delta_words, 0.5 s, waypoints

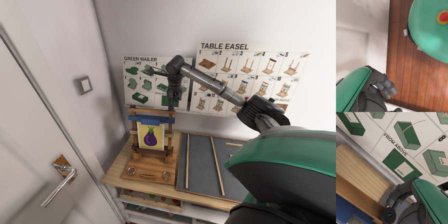R 20 291 511, -2 97 -26, 9 26 96, 30, tips 15 23 124, 24 68 125, 6 68 125, -10 43 56, -22 42 51. L -287 969 -306, 27 72 -64, 50 -67 -54, 25, tips 15 -27 124, 21 -67 126, 4 -66 125, -12 -68 122, -27 -70 109. Base. Head -36 31. Camera 1450, 1 53 85, 100 -1 0

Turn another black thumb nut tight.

R right 1 tipaway 1 ccw 57 tipleft 11 close 1t500500500i500500500m500499500r500499500l500500500 L right 0 open 1t500500500i500500499m500501500l500499500 B500500500 E500500
